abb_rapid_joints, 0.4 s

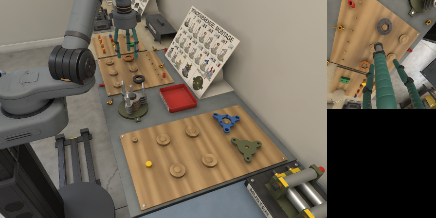R joints 6 -62 43 78 -19 71 56, 457 346 973, -1 -1 -100, -34 -94 1, 77. Torso joints 796. Base. Camera 247 -659 1549, 27 68 -68, 93 -36 1
MoveAbsJ [6.2,-62.4,43.3,77.5,-19.0,70.5,56.1], vmax, fine, tool0;
g_MoveTo 76.5;
Set_torso [795.6];
Set_base [0.0,0.0,0.0];

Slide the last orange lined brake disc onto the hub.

MoveAbsJ [-10.5,-46.4,56.5,58.2,-21.5,77.3,54.7], vmax, fine, tool0;
Set_base [0.0,-0.1,0.0];
